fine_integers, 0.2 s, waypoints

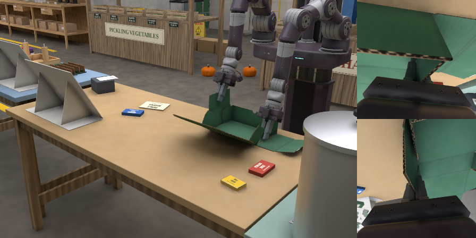R 503 -129 130, 51 4 -86, -1 100 4, 7. L 505 123 20, 42 2 -91, 4 100 4, 9. Base. Camera 1794 865 662, -67 -65 -36, -69 72 0
50340,-12876,12997,72,26000,584,655,50476,12289,1984,722,27106,410,862,0,0,0

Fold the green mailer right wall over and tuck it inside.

50306,-12094,12710,54,26010,790,0,50343,12363,1596,707,27096,506,847,-5,6,0
